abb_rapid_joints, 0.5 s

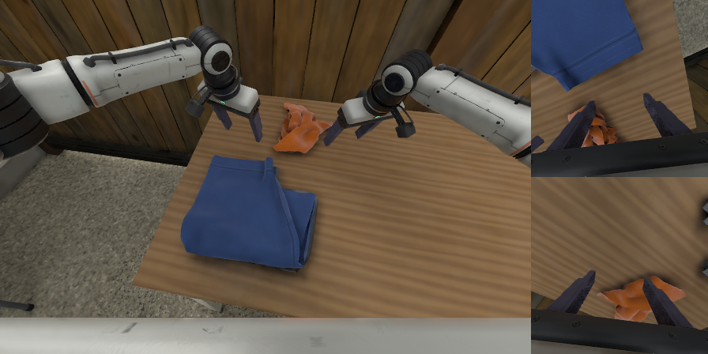R joints 67 40 -70 83 64 -73 24, 613 -223 851, 34 10 -94, -29 96 0, 91. L joints 83 18 -90 69 77 -70 25, 618 63 871, 26 -13 -96, 47 88 1, 90. Torso joints 356. Base. Head 0 55. Camera 143 0 1314, 58 0 -81, 0 -100 0
T_ROB_R: MoveAbsJ [66.9,39.8,-70.3,83.0,63.5,-73.3,24.3], vmax, fine, tool0;
T_ROB_R: g_MoveTo 90.9;
T_ROB_L: MoveAbsJ [83.3,17.9,-90.5,69.2,77.3,-70.1,24.8], vmax, fine, tool0;
T_ROB_L: g_MoveTo 90.1;
Set_torso [355.8];
Set_base [0.0,0.0,0.0];
Set_head [0.0,54.5];

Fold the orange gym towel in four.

T_ROB_R: MoveAbsJ [65.4,40.3,-69.3,83.2,60.8,-69.0,27.4], vmax, fine, tool0;
T_ROB_R: g_MoveTo 75.0;
T_ROB_L: MoveAbsJ [83.5,14.7,-90.2,64.1,78.5,-69.9,5.1], vmax, fine, tool0;
T_ROB_L: g_MoveTo 80.7;
